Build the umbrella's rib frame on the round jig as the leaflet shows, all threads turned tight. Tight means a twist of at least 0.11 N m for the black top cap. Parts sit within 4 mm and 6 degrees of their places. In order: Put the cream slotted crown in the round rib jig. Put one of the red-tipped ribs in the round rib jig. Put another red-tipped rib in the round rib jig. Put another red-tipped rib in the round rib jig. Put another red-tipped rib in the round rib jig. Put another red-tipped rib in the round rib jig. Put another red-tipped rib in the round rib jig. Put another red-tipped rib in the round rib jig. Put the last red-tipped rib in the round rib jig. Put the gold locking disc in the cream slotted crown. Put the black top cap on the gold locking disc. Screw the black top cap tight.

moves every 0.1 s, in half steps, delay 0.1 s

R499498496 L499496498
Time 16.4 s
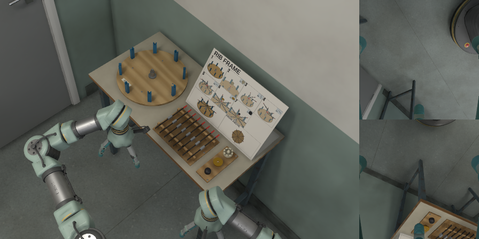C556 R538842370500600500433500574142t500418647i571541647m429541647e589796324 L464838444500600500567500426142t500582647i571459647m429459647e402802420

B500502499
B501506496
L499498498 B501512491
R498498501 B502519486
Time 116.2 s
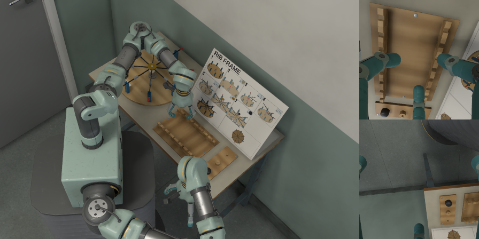C556 R523841396500600500492500600142t500418647i571541647m429541647e536799329 L523871504500600501510500599056t500536647i531482647m469482647e481810560

L568518351498478499500
L568522351498478499500
L568524351500480500500
L567530355501482498500
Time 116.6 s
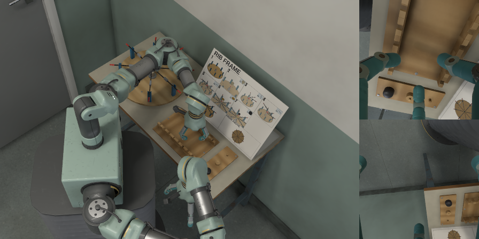C556 R523841396500600500492500600142t500418647i571541647m429541647e536799329 L535875479499600500497500600056t500536647i531482647m469482647e507816543

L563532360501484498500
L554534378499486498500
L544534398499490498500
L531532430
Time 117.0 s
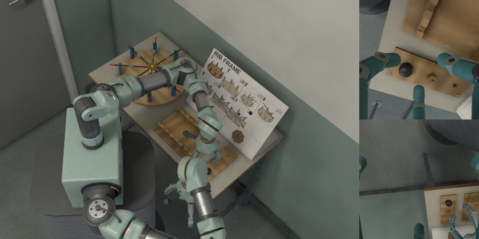C556 R523841395500600500492500600142t500418647i571541647m429541647e536799329 L545881457500600500489500599056t500536647i531482647m469482647e521822523

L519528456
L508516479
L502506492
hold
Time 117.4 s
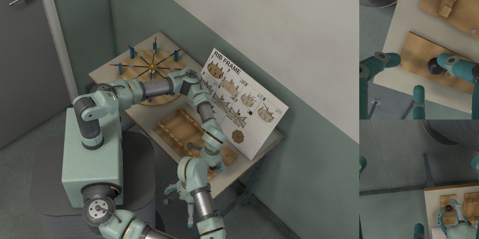C556 R523841395500600500492500600142t500418647i571541647m429541647e536799329 L548885451500600500488500599056t500536647i531482647m469482647e524825517

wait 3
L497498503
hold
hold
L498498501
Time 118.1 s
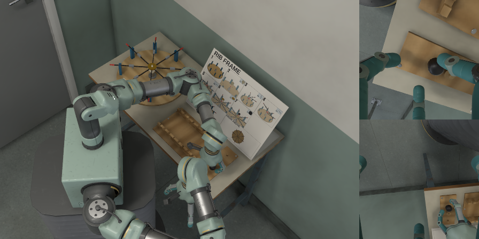C556 R523841395500600500492500600142t500418647i571541647m429541647e536799329 L548885452500600500488500599056t500536647i531482647m469482647e524825518

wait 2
L511498513
L524498526
L530498534500498500500
L527496529
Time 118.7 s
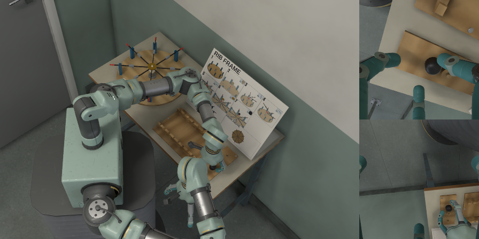C556 R523841395500600500492500600142t500418647i571541647m429541647e536799329 L550885454500600500488500599056t500536647i531482647m469482647e523825519

L517496520
L508496509500500500500
hold
hold
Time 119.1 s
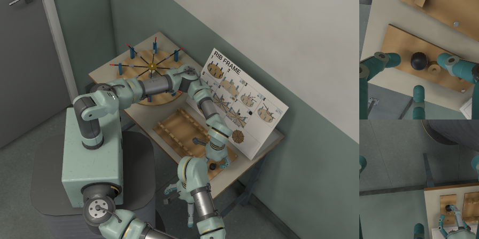C556 R523841395500600500492500600142t500418647i571541647m429541647e536799329 L554885458500600500487500599056t500536647i531482647m469482647e522824521

hold
hold
L498518499t500492500i492505500m508505500
L496536499t500488500i489507500m511507500
L496542499t500488500i489507500m511507500
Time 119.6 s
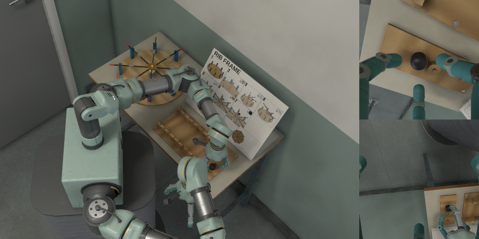C556 R523841395500600500492500600142t500418647i571541647m429541647e536799329 L553887457500600500488500599043t500529647i526485647m475485647e522826520

L498532499t500494500i495503499m505503499
L500518500t500496499i494504498m506504498
Lt500497500i497502500m503502500
Lt500498499i497502499m503502499
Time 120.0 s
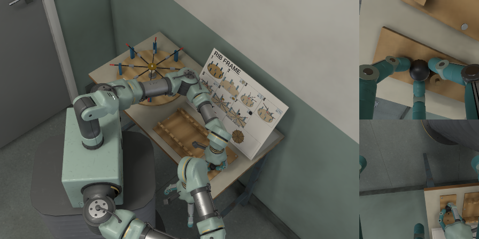C556 R523841395500600500492500600142t500418647i571541647m429541647e536799329 L554892457500600500488500599026t500522646i518490646m482490646e522829520

Lt500494498i493504497m507504497
Lt500491496i488507494m512507494
Lt500491496
hold
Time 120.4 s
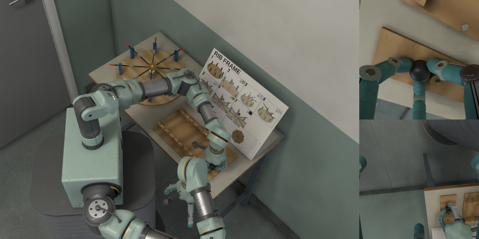C556 R523841395500600500492500600142t500418647i571541647m429541647e536799329 L554892457500600500488500599022t500520646i516491645m483491645e522829520

L496494501
L495478505
L490460512
L479444538500492500500
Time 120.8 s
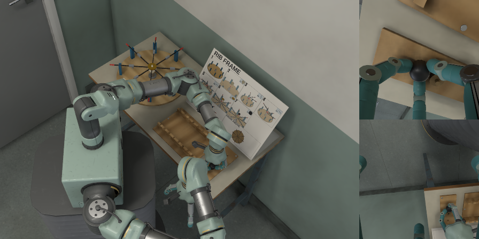C556 R523841395500600500492500600142t500418647i571541647m429541647e536799329 L553889458500600500488500599022t500520645i516491645m483491645e521827521

L462436566500482500500
L447434599500468500500
L435438619500458500500
L427448631500450500500
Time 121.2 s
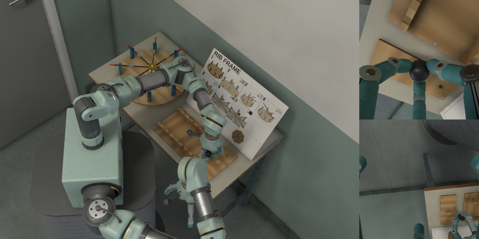C556 R523841395500600500492500600142t500418647i571541647m429541647e536799329 L546879472500600500473500596022t500520645i516491645m483491645e513821535

L424454634500446500500
L423458636499442502500e381474603
L422462636499440502500e371470596
L422466636499436502500e361468587
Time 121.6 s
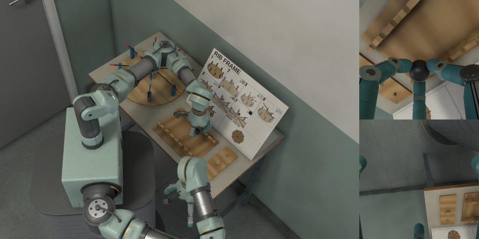C556 R523841396500600500492500600142t500418647i571541647m429541647e536799329 L533872495500600500443501582022t500520645i516491645m483491645e493817553

L422470636502436501500
L423472638502434501500
L423474638502434501500
L423476638500434500500
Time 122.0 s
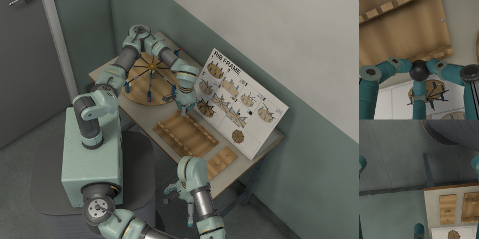C556 R523841396500600500492500600142t500418647i571541647m429541647e536799329 L520867519500600500416500554022t500520645i516491645m483491645e466811565

L423480638500434500500m511505495
L421482638500436500500
L421484638502438501500
L421486638502440501500
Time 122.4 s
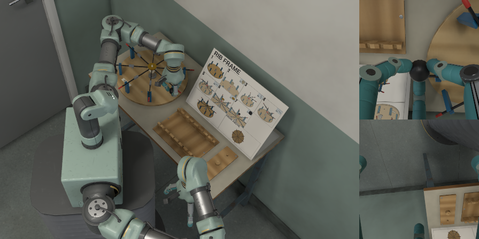C556 R523841396500600500492500600142t500418647i571541647m429541647e536799329 L507865543501600500402501519022t500520645i516491645m483491645e440804568

L423490638502444501500e393470488
L423496636500448500500
L427500631500454500500
L434506614500462500500
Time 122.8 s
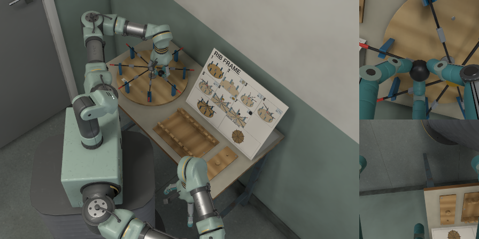C556 R523841396500600500492500600142t500418647i571541647m429541647e536799329 L494864566501600499401500487022t500520645i516491645m484491645e423799565

L444510594502472501500
L460514566502484501500
L474516540
L486512519
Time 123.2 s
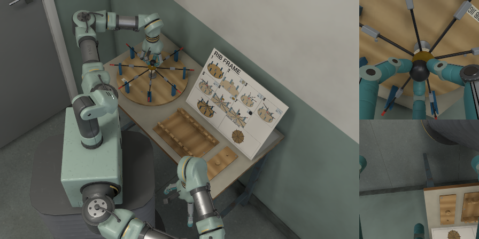C556 R523841396500600500492500600142t500418647i571541647m429541647e536799329 L486867580500600500403500474022t500520645i516491645m484491645e418797564

hold
hold
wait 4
L501496496
hold
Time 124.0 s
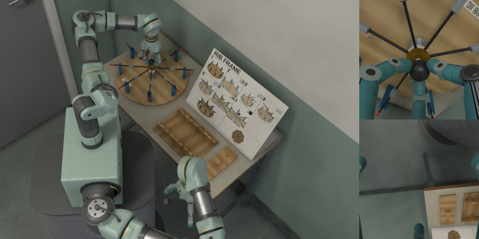C556 R523841396500600500492500600142t500418647i571541647m429541647e536799329 L486868581500600500403500474022t500520645i516491645m484491645e418797564

hold
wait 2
L499500498
L499504498
L499508498
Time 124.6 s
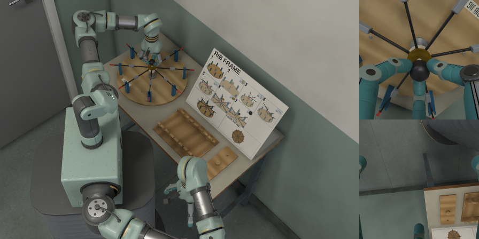C556 R523841396500600500492500600142t500418647i571541647m429541647e536799329 L486868581500600500403500474022t500520645i516491645m484491645e418797564

L499510498
L499510498
L499510498
L499510498
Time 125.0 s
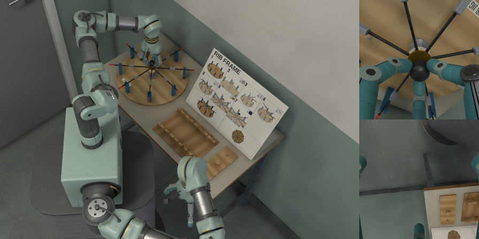C556 R523841396500600500492500600142t500418647i571541647m429541647e536799329 L486870581500600500403500474022t500520645i516491645m484491645e419798564

L497510497
L497508497
hold
hold
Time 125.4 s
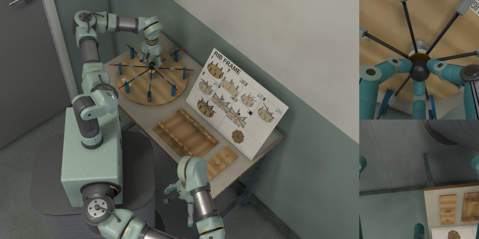C556 R523841396500600500492500600142t500418647i571541647m429541647e536799329 L486872581500600500403500474022t500520645i516491645m484491645e419798564

L499496498t500493497i490507494m512506494
hold
hold
hold
hold
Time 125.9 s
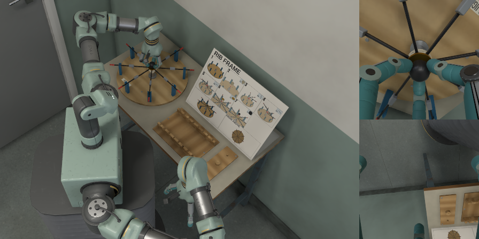C556 R523841396500600500492500600142t500418647i571541647m429541647e536799329 L486872581500600500403500474022t500520645i517491645m484491645e419798564

hold
L499498498500504500500
L499498498500512500500
L499498498500528500500
L497498497500552500500
L497498497500574500500
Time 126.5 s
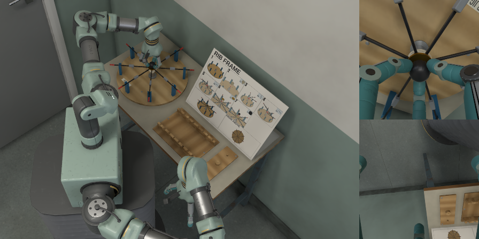C556 R523841396500600500492500600142t500418647i571541647m429541647e536799329 L486872581500600500401500488022t500520645i516491645m484491645e419797564

L497498497500594500500
L497500497500606500500
L497498497500610500500
L497498497500612500500
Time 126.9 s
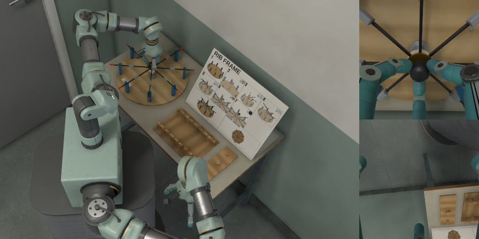C556 R523841396500600500492500600142t500418647i571541647m429541647e536799329 L486872581500600500411500545022t500520645i516491645m484491645e419795564

L497498497500612500500
L497498497500614500500
L497498497500614500500
L496498499500614500500
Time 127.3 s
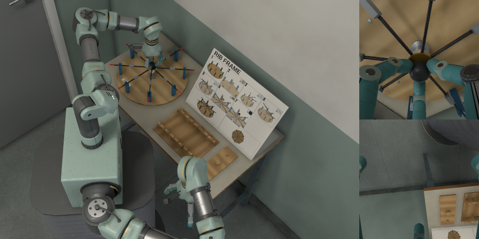C556 R523841396500600500492500600142t500418647i571541647m429541647e536799329 L486872580500600500457500590022t500520645i516491645m484491645e420793564

L496500499500612500500
L496498499500612500500
L496498499500612500500
L496498499500614500500
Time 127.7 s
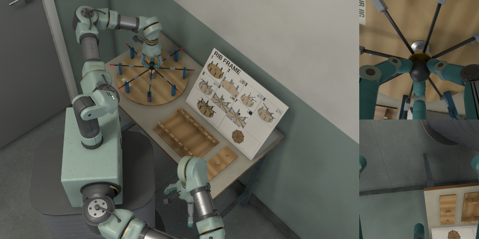C556 R523841396500600500492500600142t500418647i571541647m429541647e536799329 L486872581500600500522500598022t500520645i516491645m484491645e421791564

L498498499500614500500
L499498498501612498500
L498498499501612498500
L496498499500612500500
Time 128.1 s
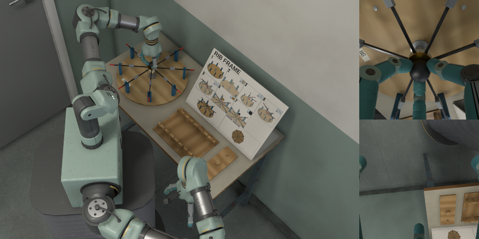C556 R523841396500600500492500600142t500418647i571541647m429541647e536799329 L486872581500600500577500564022t500520645i516491645m484491645e421789564

L496498499500614500500
L498498499502614501500
L498498499500614500500t500492497i491506496m511505495
L498498499500612500500
